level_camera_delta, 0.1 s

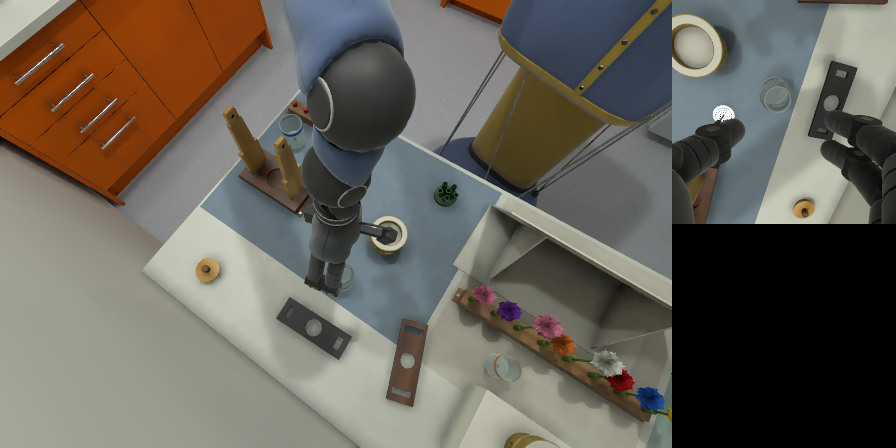R -21 573 135, -3 99 -12, -35 -13 -93, 72, tips 0 -48 176, 15 47 178, -15 47 178. Base. Camera 782, -4 94 33, 100 4 0

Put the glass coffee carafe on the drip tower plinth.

R505549493509498497499t500501500i500500500m500500500 B500500500
